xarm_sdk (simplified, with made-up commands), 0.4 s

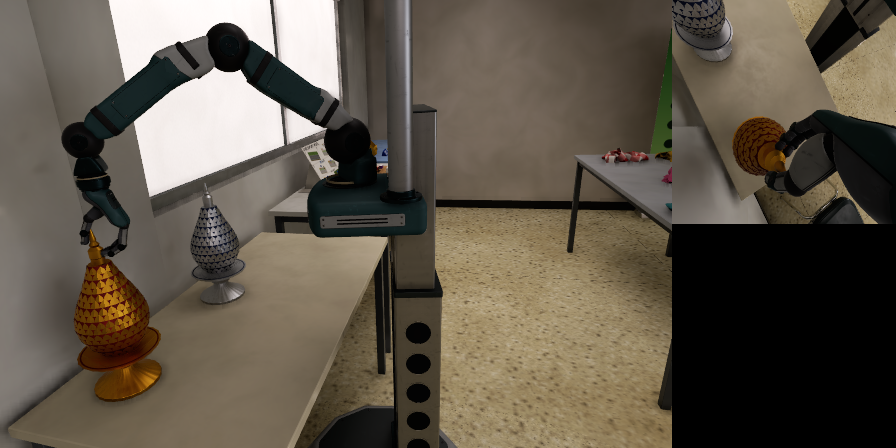R 625 215 367, 59 12 -80, -78 -16 -60, 32, tips 15 22 124, 24 69 125, 7 70 125. Base. Camera -9 1052 677, 10 -94 -31, -99 -8 -6
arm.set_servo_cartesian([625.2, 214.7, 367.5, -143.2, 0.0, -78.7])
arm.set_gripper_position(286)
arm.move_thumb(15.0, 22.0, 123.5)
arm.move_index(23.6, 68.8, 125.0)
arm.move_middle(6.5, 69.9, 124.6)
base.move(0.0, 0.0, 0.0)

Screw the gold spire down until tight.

arm.set_servo_cartesian([626.3, 218.1, 367.7, -143.2, -0.1, -114.4])
arm.set_gripper_position(141)
arm.move_thumb(15.3, 32.5, 122.4)
arm.move_index(22.6, 61.5, 124.1)
arm.move_middle(5.7, 62.9, 122.7)
